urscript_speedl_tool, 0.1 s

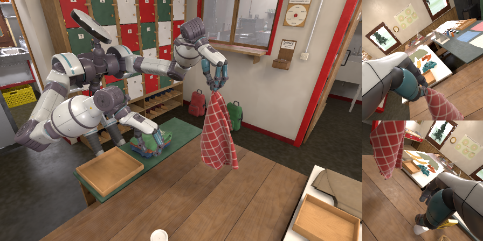R -114 511 644, 12 99 -5, 93 -13 -34, 38, tips 22 29 153, 30 87 155, 5 87 154. L 144 300 796, 12 99 -12, -72 17 68, 0, tips 21 -48 153, 29 -65 155, 6 -60 154. Base. Camera 902, 1 51 86, 100 -2 0

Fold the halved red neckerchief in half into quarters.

speedl(in_tool([0.000, 0.000, 0.000, 0.00, 0.00, 0.00]), a=5) # right
rq_move(174) # right
set_thumb([0.000, 0.000, 0.000]) # right
set_index([0.000, 0.000, 0.000]) # right
set_middle([0.000, 0.000, 0.000]) # right
speedl(in_tool([0.000, 0.000, 0.000, 0.00, 0.00, 0.00]), a=5) # left
rq_move(255) # left
set_thumb([0.000, 0.000, 0.000]) # left
set_index([0.000, 0.000, 0.000]) # left
set_middle([0.000, 0.000, 0.000]) # left
set_base([-0.009, -0.007, 0.00])
